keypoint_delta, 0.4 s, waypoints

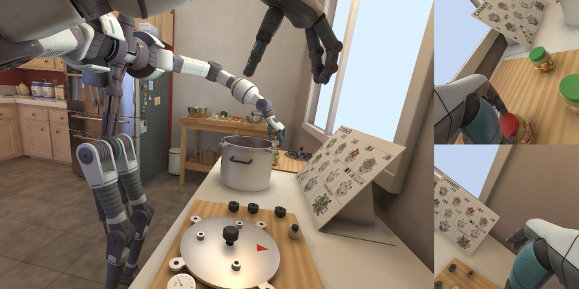R 133 -55 440, -1 100 0, 100 1 -9, 119, tips 21 -14 152, 34 129 154, 9 130 155. L 381 269 1243, 13 99 11, -61 0 79, 27, tips 21 -24 153, 22 -88 155, 9 -55 92. Base. Camera 1213, 2 24 97, 100 -8 0

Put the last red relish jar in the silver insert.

R500500500t500500500m499500500 L499483499512499487490499514t501481497i503518496m500500493 B500500500
